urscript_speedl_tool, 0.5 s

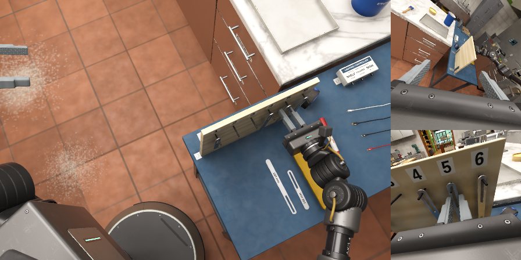R 263 906 303, -41 26 87, 91 -1 42, 15. L -388 678 338, 90 39 19, 35 -41 -84, 110. Base. Camera 1122, 0 96 26, 100 0 0

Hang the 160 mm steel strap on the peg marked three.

speedl(in_tool([0.004, 0.001, -0.043, 0.00, 0.00, 0.00]), a=5) # right
rq_move(255) # right
speedl(in_tool([0.000, 0.000, 0.000, 0.00, 0.00, 0.00]), a=5) # left
rq_move(0) # left
set_base([0.000, 0.000, 0.000])
